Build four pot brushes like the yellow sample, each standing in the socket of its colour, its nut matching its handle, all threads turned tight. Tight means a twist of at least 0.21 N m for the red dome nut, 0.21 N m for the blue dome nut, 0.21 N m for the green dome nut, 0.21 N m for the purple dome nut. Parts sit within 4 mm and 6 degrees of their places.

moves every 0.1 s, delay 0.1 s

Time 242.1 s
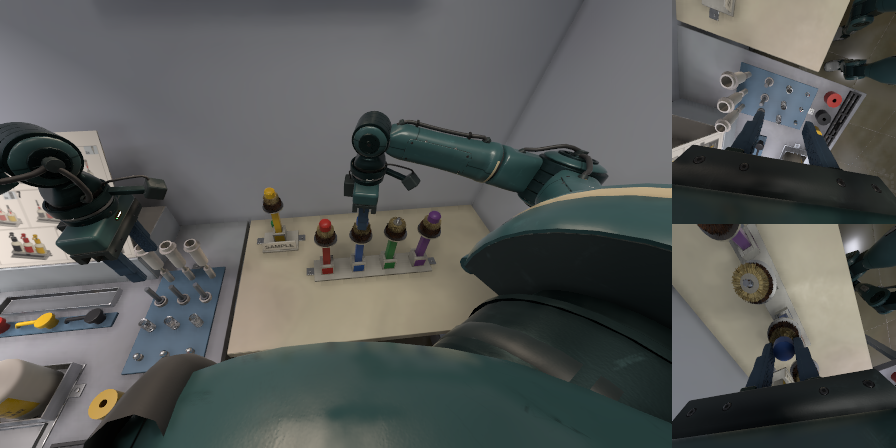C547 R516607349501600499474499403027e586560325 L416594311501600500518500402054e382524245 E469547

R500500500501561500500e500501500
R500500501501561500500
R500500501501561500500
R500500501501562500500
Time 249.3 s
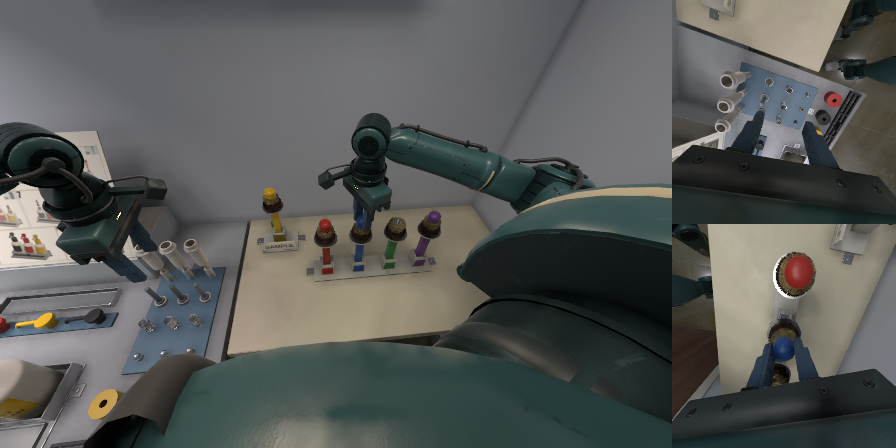C547 R516608348501600499463501593026e585565324 L416594311501600500518500402054e382524245 E469547

R500500500501538500500
R500500500500521500500
hold
R500500500500501500500
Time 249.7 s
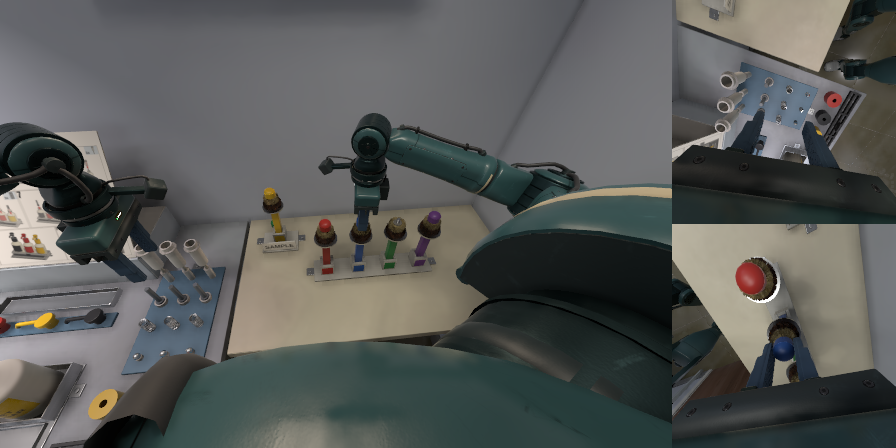C547 R516608348501600499508501600026e584567323 L416594311501600500518500402054e382524245 E469547

hold
R500500500500498500510
R500500500500486500500
R500500500500472500500
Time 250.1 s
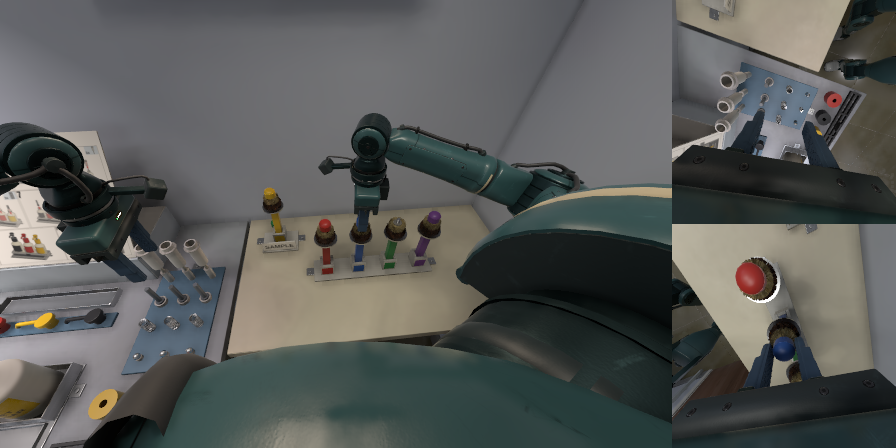C547 R516608348501600499505501600035e584567323 L416594311501600500518500402054e382524245 E469547

R500500500500457500500
R500500500500446500500
R500500500500440500500
R500500500500439500500
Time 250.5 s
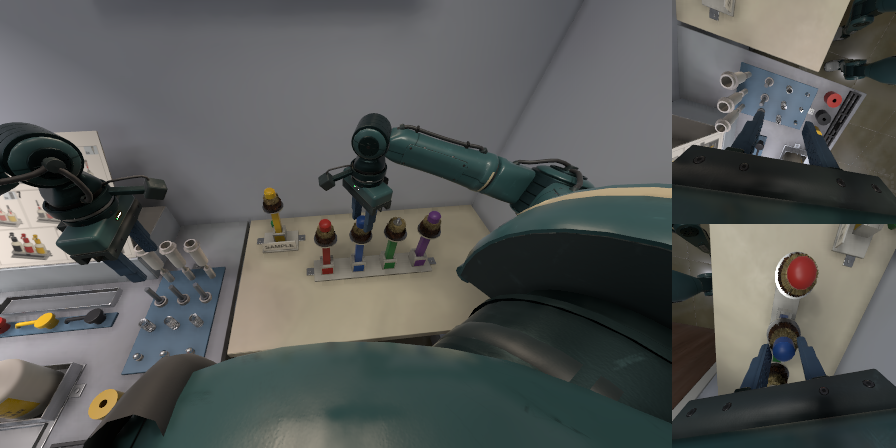C547 R516608348501600500441501581036e585565324 L416594311501600500518500402054e382524245 E469547

R500500500500439500500e502492502
R500500500500439500500
R500499500500439500500
R500499500500439499500
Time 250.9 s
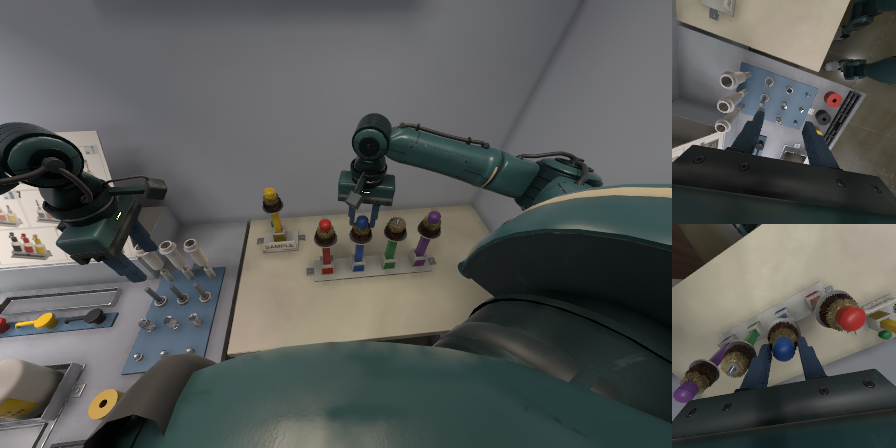C547 R516608348501600500400501505036e586562324 L416594311501600500518500402054e382524245 E469547

R500500500500439499500
R500501500500439500500
R500500500500439500500
R500500500500439500500
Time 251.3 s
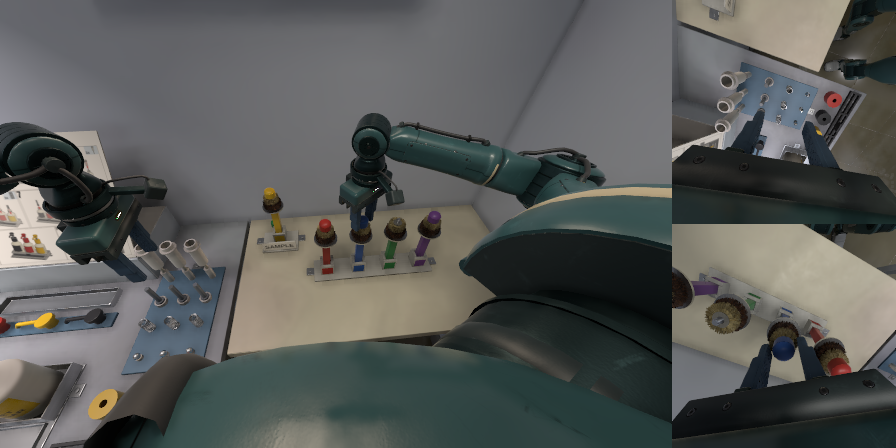C547 R516608348501600500433500425036e586561325 L416594311501600500518500402054e382524245 E469547

R500500500500438500500
R500500500500439500500
R500500500500440499500
R500500500500440499500e501493502
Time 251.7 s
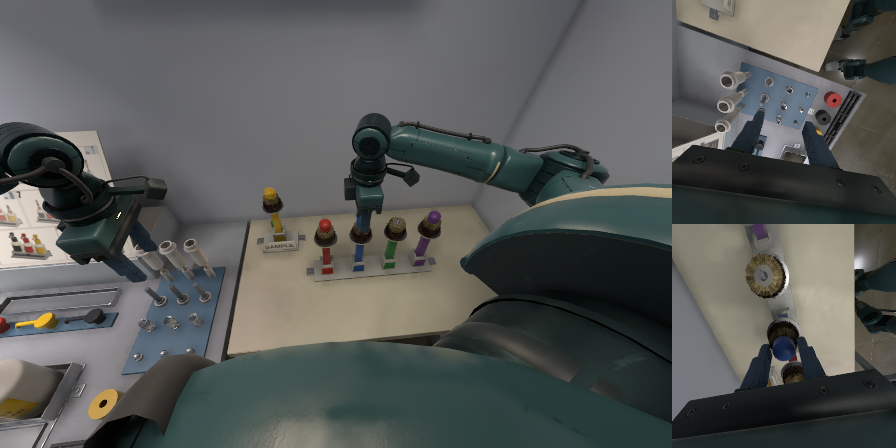C547 R516608348501600499517499401036e586559325 L416594311501600500518500402054e382524245 E469547

R500500500500439500500
R500500500500439500500
R500500500500439500500
R500500500500438500500
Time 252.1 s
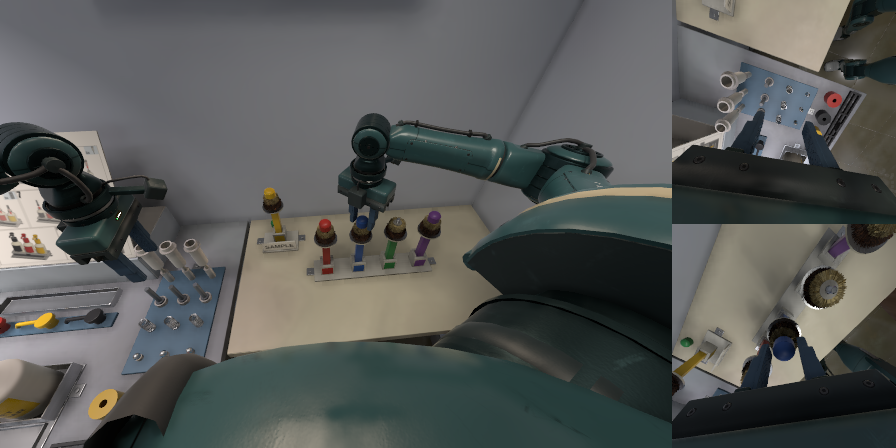C547 R516608348501600500587499451036e586557326 L416594311501600500518500402054e382524245 E469547

R500500500500439500500
R500500500500439500500
R500500500500439500500
R500500500500440500500
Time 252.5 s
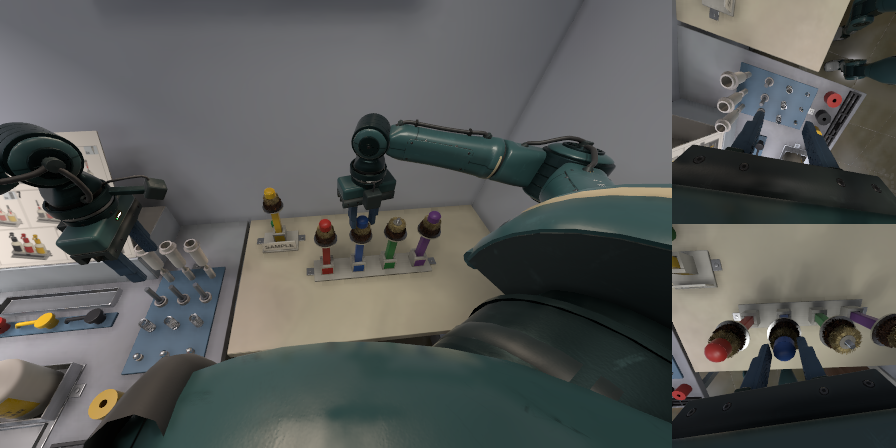C547 R516608348501600500593499538036e587556326 L416594311501600500518500402054e382524245 E469547

R500500500500450500500
R500500500500465500481
R500500500500493500500
R500500500500521500500
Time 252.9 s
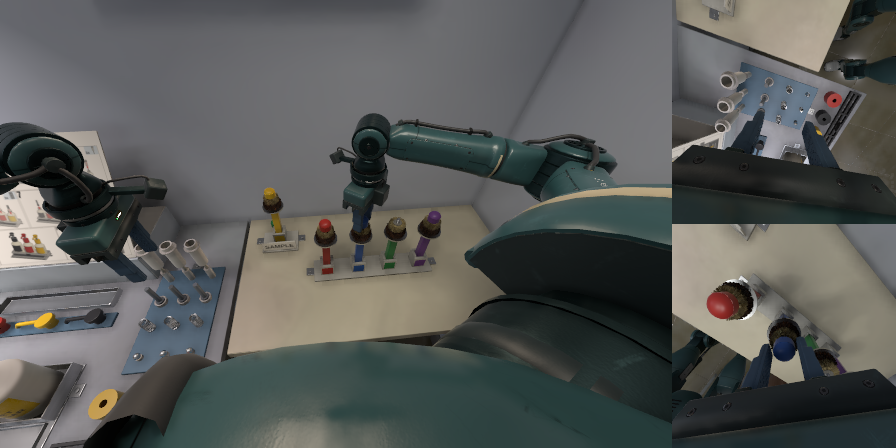C547 R516608348501600500553500585030e587556326 L416594311501600500518500402054e382524245 E469547

R500500500500542500500
R500500500500555500500e501500500
R500500500500560500500
R500500500500561500500
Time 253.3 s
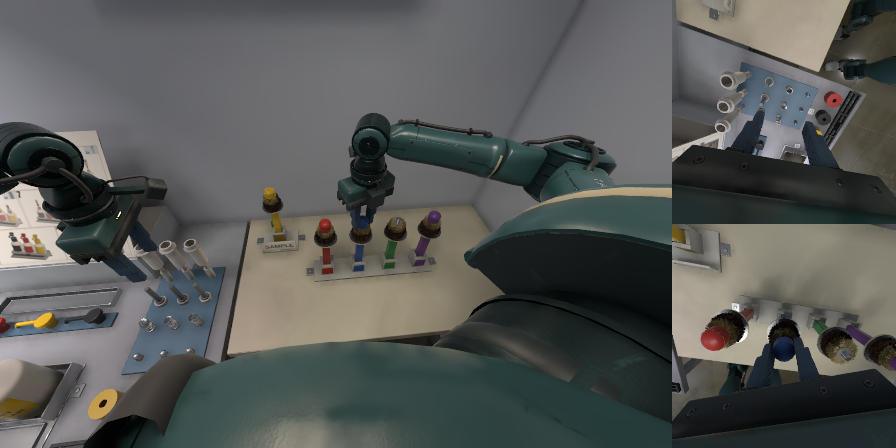C547 R516608349501600500594499535028e587556326 L416594311501600500518500402054e382524245 E469547

R500500500500560500500
R500500500500561500500
R500500500500561500500
R500500500500560500500
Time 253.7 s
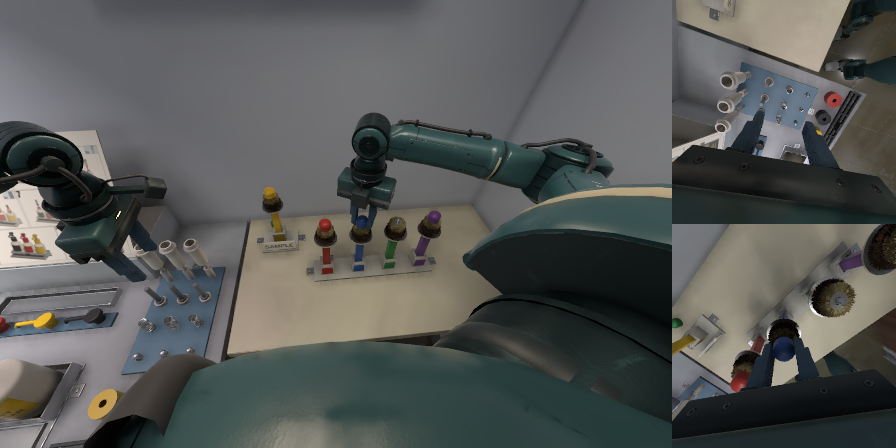C547 R516608349501600499586499449028e586557326 L416593311501600500518500402054e382524245 E469547

R500500500501560500500
R500500500501561500500e500500500
R500500500500561500500
R500500500500561500500
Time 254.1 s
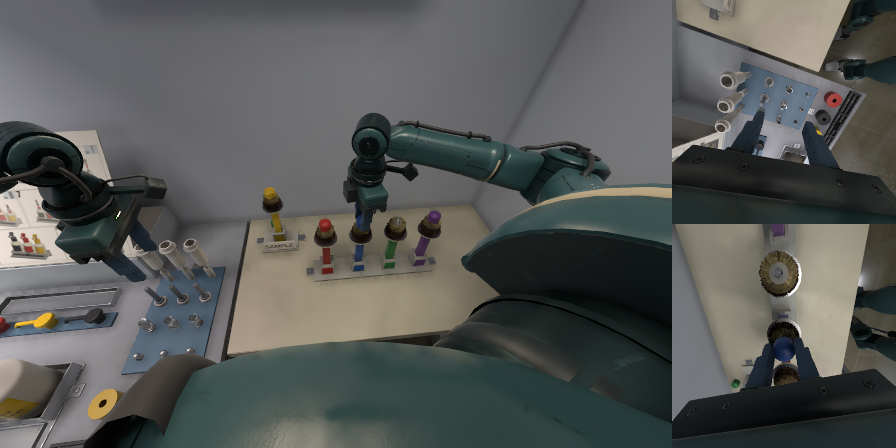C547 R516608348501600500515499401028e586558325 L416593311501600500518500402054e382524245 E469547

R500500500500561500500
R500500500501561500500
R500500500501560500500
R500500500500560500500
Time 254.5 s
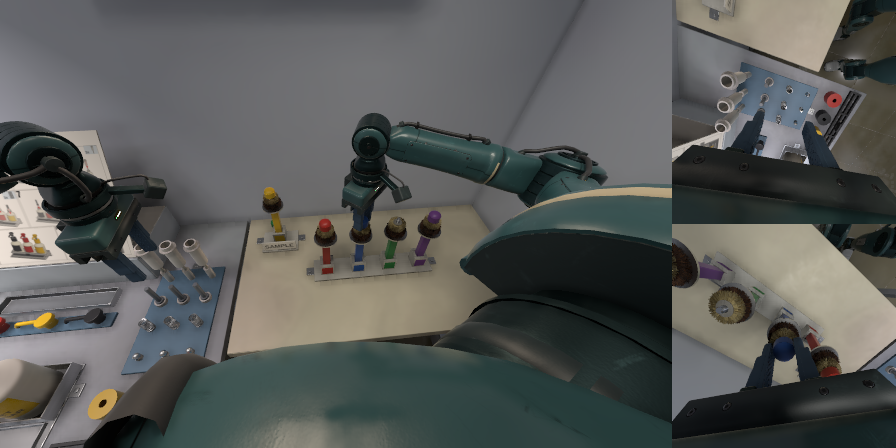C547 R516608348501600500432500426028e586560325 L416593311501600500518500402054e382524245 E469547

R500500501500562500500
R500500501500561500500
R500500500501562500500e500502499
R500500500501561500500
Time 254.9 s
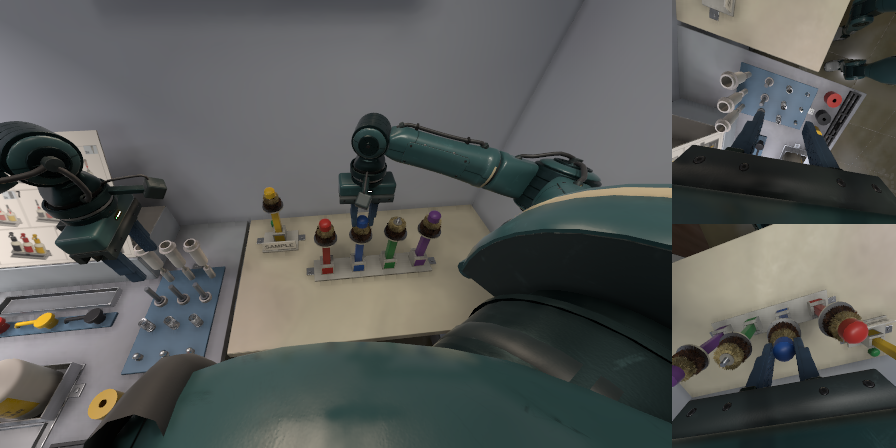C547 R516608349501600499400501508028e585562324 L416593311501600500518500402054e382524245 E469547

R500500500500560500500
R500500501500561500500
R500500500501561500500
R500500500501560500500
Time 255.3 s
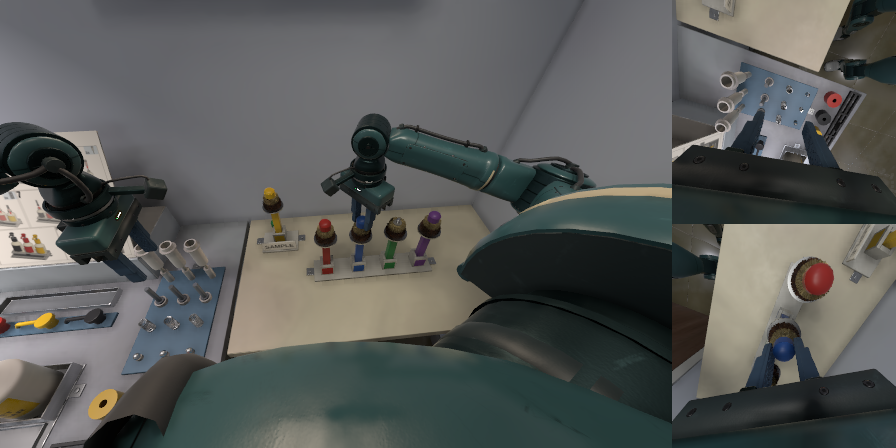C547 R516608348501600499443501582028e585564324 L416594311501600500518500402054e382524245 E469547

R500500500500550500500e500503499
R500500500500537500500
R500500500500521500500
hold
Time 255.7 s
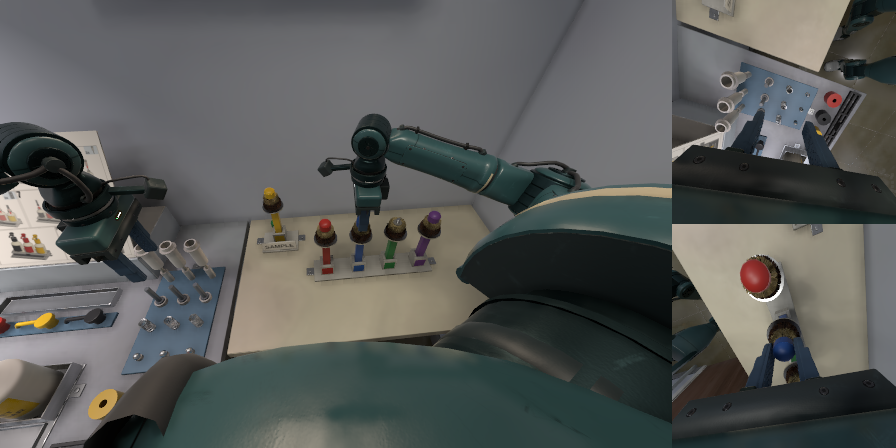C547 R516608348501600499505501600028e585566323 L416594311501600500518500402054e382524245 E469547

hold
hold
R500500500500486500510
R500500500500471500509
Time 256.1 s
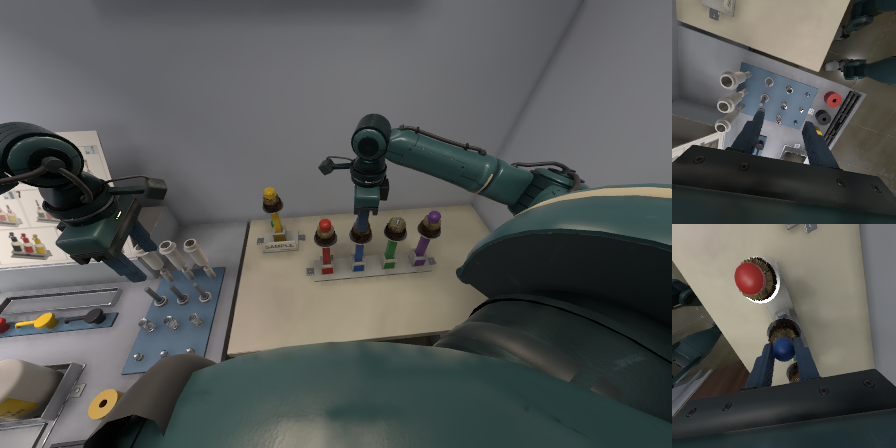C547 R516608348501600499506501600029e585566323 L416594311501600500518500402054e382524245 E469547

R500499500500456500500
R500499500500445500500
R500500500500441500500
R500501500500439500500
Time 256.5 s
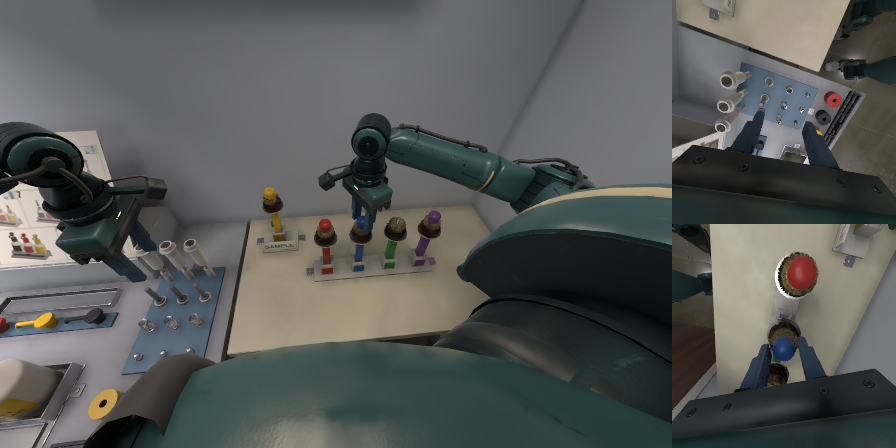C547 R516608348501600499441501581037e585565324 L416594311501600500518500402054e382524245 E469547

R500500500500438500500
R500500500500439500500
R500500500500440500500
R500500500500440500500e502492502
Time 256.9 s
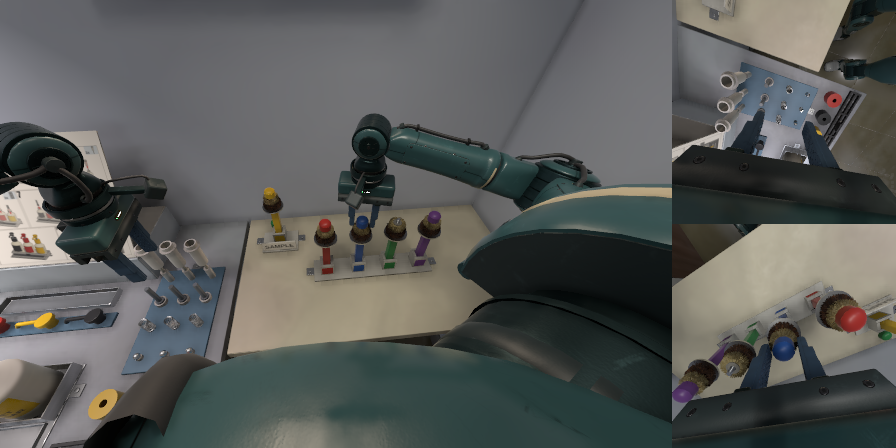C547 R516608348501600500400501505037e586563324 L416594311501600500518500402054e382524245 E469547

R500500500500439500500
R500500500500438499500
R500500500500438499500
R500500500500439500500
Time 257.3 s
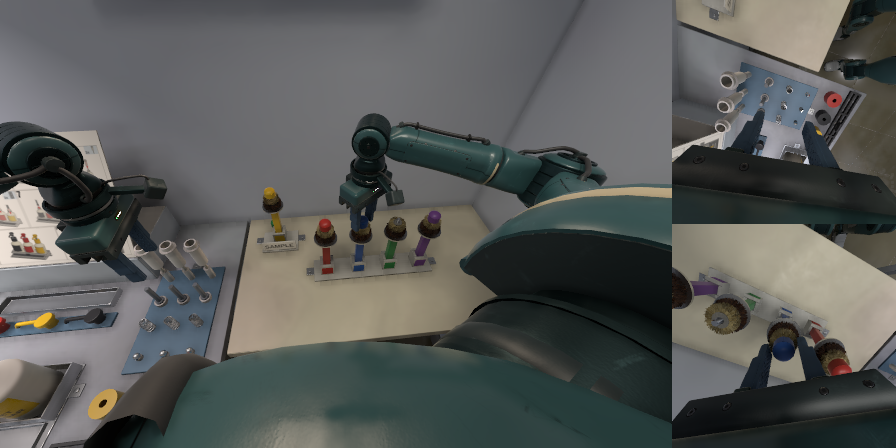C547 R516608349501600500434500425037e586560325 L416594311501600500518500402054e382524245 E469547

R500500500500439500500
R500500500500439500500
R500500500500439500500
R500500500500439500500
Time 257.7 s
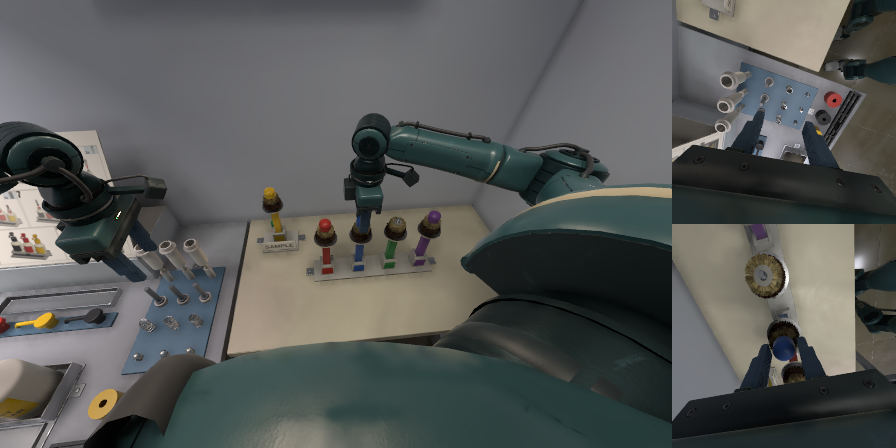C547 R516608349501600499517499401037e586559325 L416594311501600500518500402054e382524245 E469547

R500500500500438500500
R500500500500439500500
R500500500500439500500e501494501
R500500500500440500500
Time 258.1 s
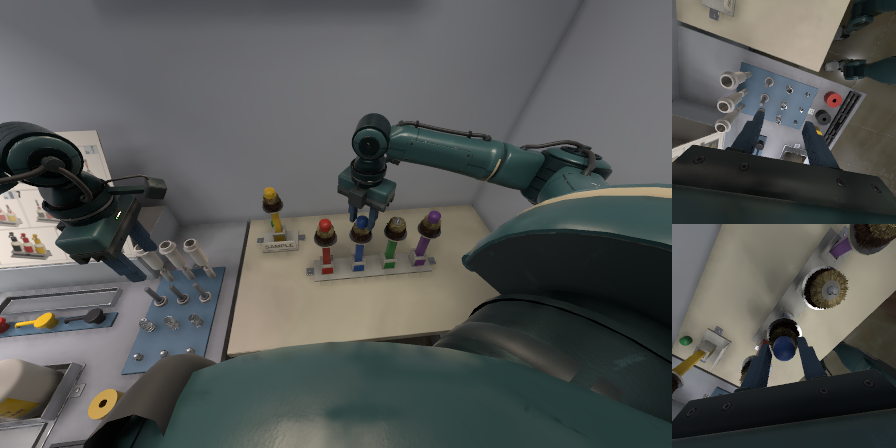C547 R516608348501600499588499452037e586558325 L416594311501600500518500402054e382524245 E469547

R500499500501438500500
R500500500501438500500
R500500500500439500500
R500500500500442500500
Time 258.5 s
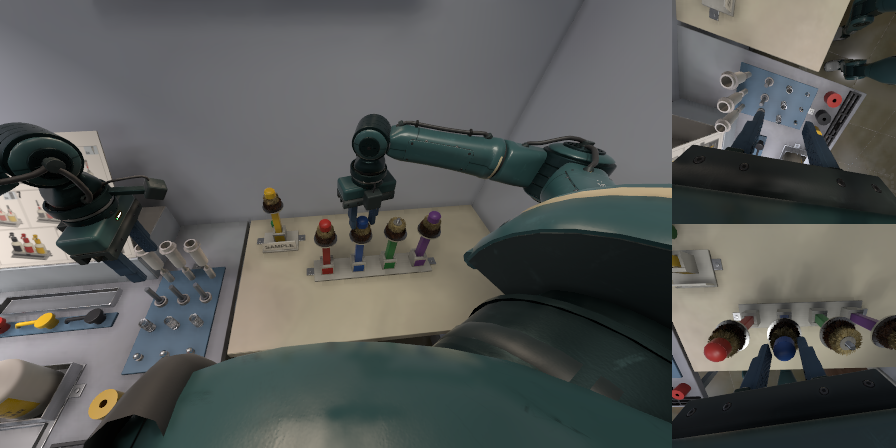C547 R516608349501600500592499539037e587556326 L416594311501600500518500402054e382524245 E469547

R500500500500450500500
R500500500500465500481
R500500500500493500500
R500500500500521500500
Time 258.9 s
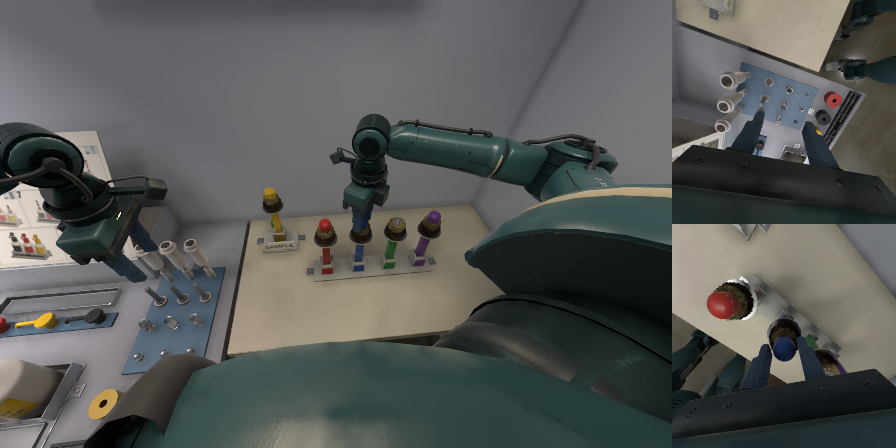C547 R516608349501600500552500585032e587556326 L416594311501600500518500402054e382524245 E469547

R500500500500542500500
R500500500500555500500e501500500
R500500500500560500500
R500500500500561500500
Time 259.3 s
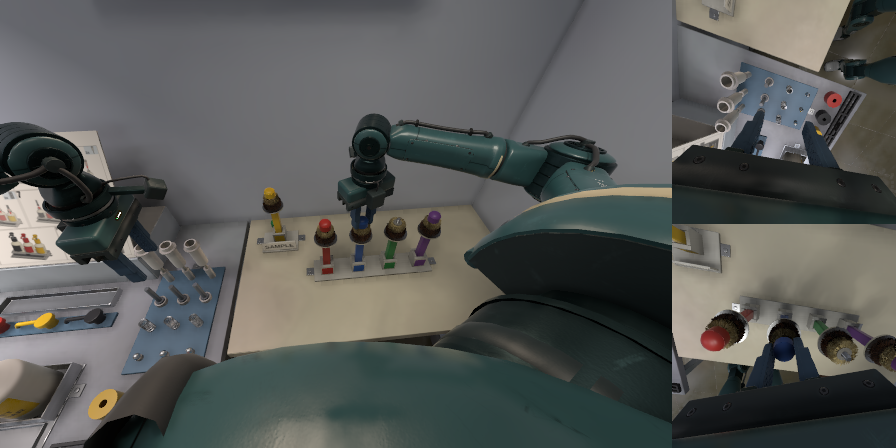C547 R516608349501600500593499536027e587556326 L416594311501600500518500402054e382524245 E469547

R500500500500561500500
R500500499500561500500
R500500500500561500500
R500500500500560501500
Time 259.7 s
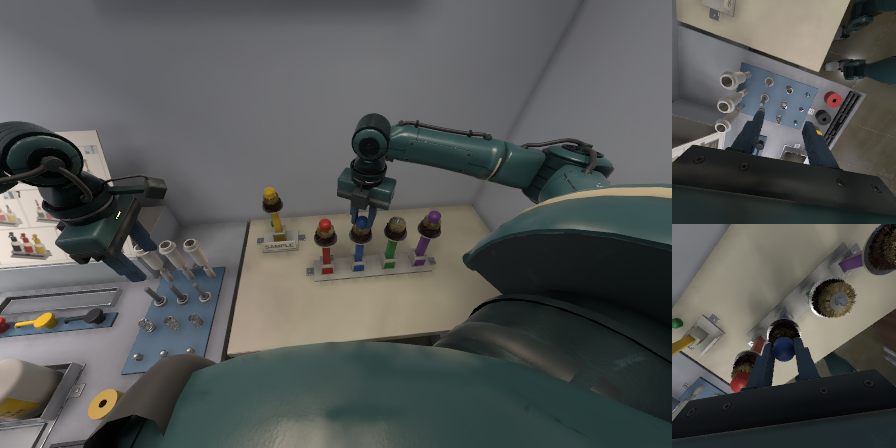C547 R516608348501600500586499449027e587557325 L416593311501600500518500402054e382524245 E469547

R500500500500560501500
R499500500500562501500e499501500
R499500500500561500500
R499500500500561501500
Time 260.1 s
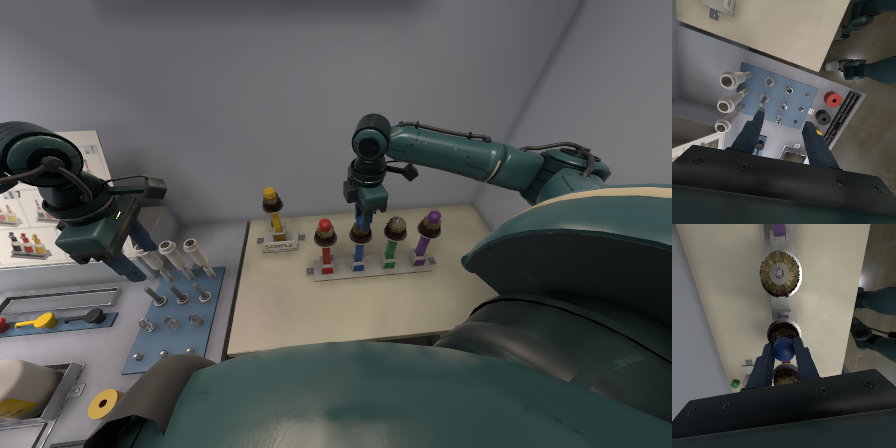C547 R516608348501600500515499401027e586559325 L416593311501600500518500402054e382524245 E469547

R500500500500562501500
R500500500500561501500
R500500500500561500500
R500500500500561500500
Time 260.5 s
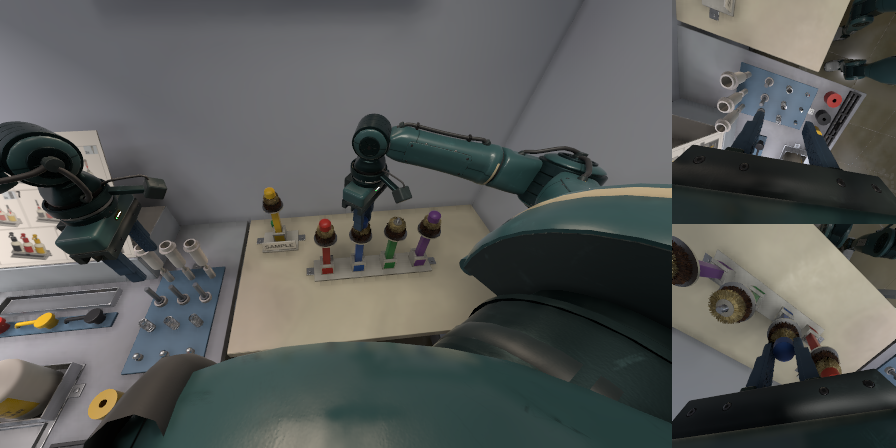C547 R516608348501600500432500426027e586560325 L416594311501600500518500402054e382524245 E469547

R500500500500561500500e501502499
R500500500500562501500
R500500500500561501500
R500500500500560500500
